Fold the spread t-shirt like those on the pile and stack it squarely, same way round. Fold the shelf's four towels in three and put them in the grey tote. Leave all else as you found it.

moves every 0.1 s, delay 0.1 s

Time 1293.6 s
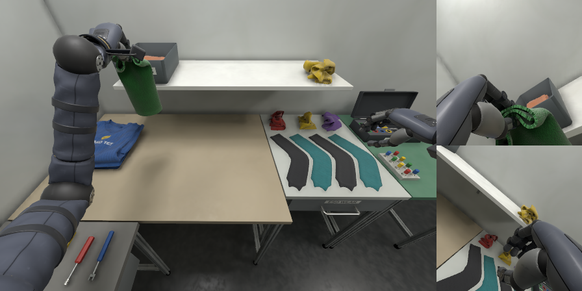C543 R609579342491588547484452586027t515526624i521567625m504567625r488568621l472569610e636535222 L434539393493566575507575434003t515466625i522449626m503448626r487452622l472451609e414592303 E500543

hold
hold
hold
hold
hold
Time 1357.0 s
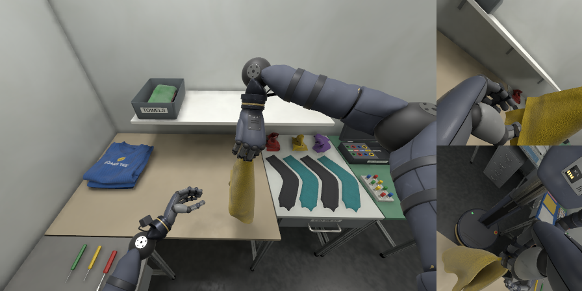C543 R525593337490598515501515401000t516544623i522551626m505549625r488547622l473549609e588549311 L485641331595510529529500404028t514475624i521432626m504432625r487431622l472429609e426635217 E500543

hold
R501500499500498500500 L500500501500502499500t501501500i500499500m500499500r500499500l500499500
R501500498500496500500 L501500502500504499500
R502500497500494500500e501495499 L501501505500506498500
R503499497500492500500 L501502506499508498500
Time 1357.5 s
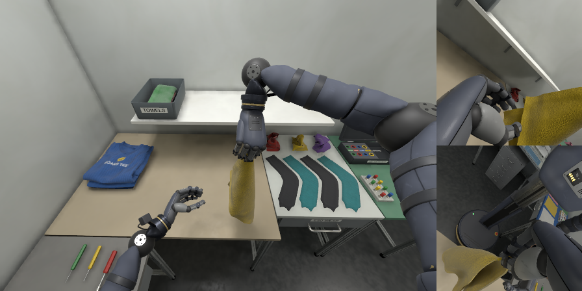C543 R525593337489598514504515401000t516544623i522551626m505549625r488547622l473549609e588549311 L485641331596509526526500403029t515475624i521431626m504431625r487431622l472429609e426635218 E500543

R504499496500490500500e501488498 L502502507499510497500
R504499495500488500500e501484497 L503502508499511497500
R505499495500488500500e499484498 L502501509500511497500
R505499495500488500500e500489498 L502502508500512497500
R505499495500488500500e500490498 L502502508499512497500
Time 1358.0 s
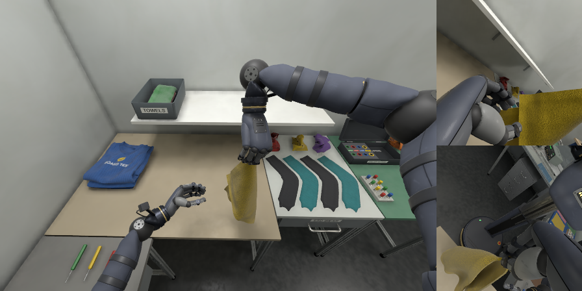C543 R527593334486598512524515404000t516544623i522551626m505549625r488547622l473549609e589543310 L487642335600503506506498400029t515475624i521431626m504431625r487430622l472428609e424637229 E500543

R505499495500488499500e499489498 L502502509499511497500
R504499496500489499500e500491498 L503502509500511497500
R504499495500488500500e502496498 L503502508500512497500
R505499495500488500500e502499499 L503502508499512497500
R505499495500488500500e502499499 L503502509499511497500
